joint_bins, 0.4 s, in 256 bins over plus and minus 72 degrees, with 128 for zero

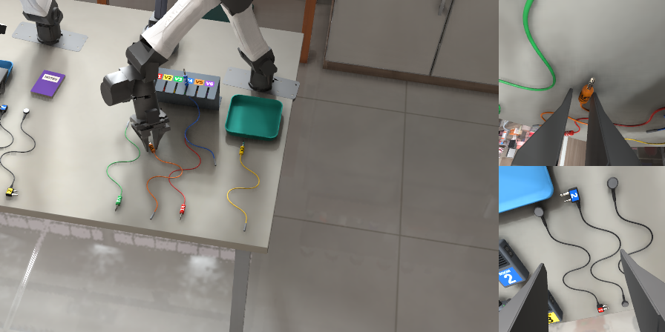R joints 0 26 72 83 89 -2, 399 -297 127, -1 2 -100, -3 100 2, 75. L joints 41 21 105 47 120 77, 370 97 14, 41 31 -86, -61 79 -1, 20. Camera 1633 582 1553, -63 -12 -77, -25 97 6

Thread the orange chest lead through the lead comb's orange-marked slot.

128 128 128 128 128 128 255 129 128 129 129 130 130 0
